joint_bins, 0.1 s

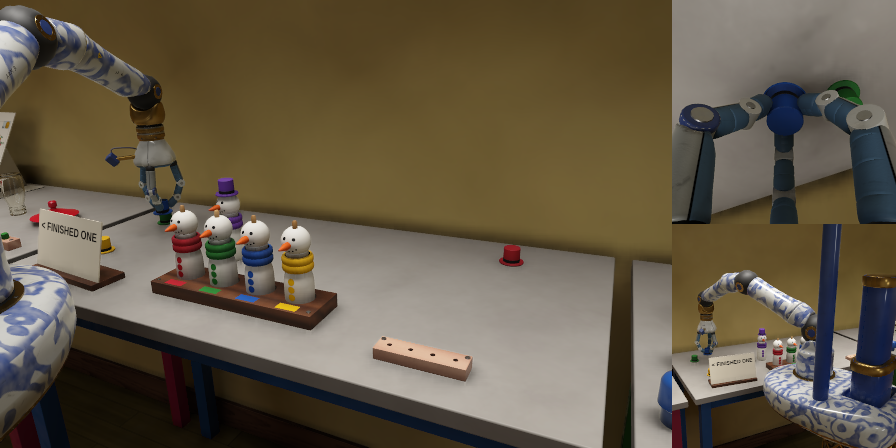R joints -11 59 -22 60 20 64 -16, 669 7 72, 0 -1 -100, 99 11 0, 24, tips 0 -19 146, 18 11 146, -16 9 146. Torso joints 473. Base. Camera -455 -538 392, 94 12 -31, 11 -99 -4

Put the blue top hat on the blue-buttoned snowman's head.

129 115 127 144 126 125 121 15 128 128 128 128 128 128 128 128 128 128 128 128 128
